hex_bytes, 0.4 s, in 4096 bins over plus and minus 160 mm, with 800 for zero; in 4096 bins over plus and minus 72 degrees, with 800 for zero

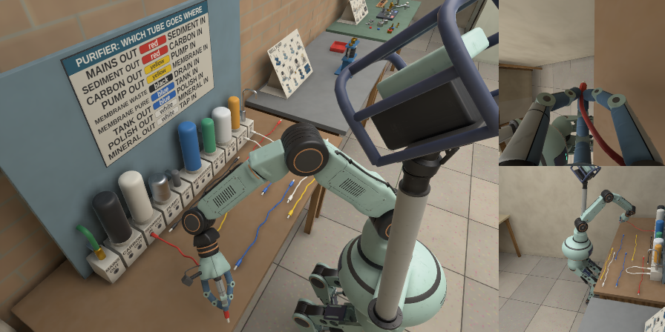R -66 871 368, 28 72 -63, -26 69 68, 2, tips 0 -10 147, 6 6 145, -5 5 145. Base. Camera 1766, 0 68 73, 100 0 0

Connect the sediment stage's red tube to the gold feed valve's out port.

A6B72767B721AA0A3AFA48008467CF7E67787E1800800800800800800
